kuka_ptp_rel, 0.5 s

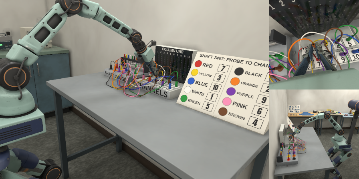R joints -4 39 -12 80 23 24 -21, 782 -35 104, 63 0 -77, 0 -100 0, 13. Torso joints 222. Base. Camera -111 -848 402, 63 70 -33, 75 -66 3

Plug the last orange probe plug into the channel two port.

PTP_REL {A1 0.48, A2 0.31, A3 0.60, A4 0.64, A5 0.24, A6 -0.99, A7 -0.57}
GRIP(0.0)
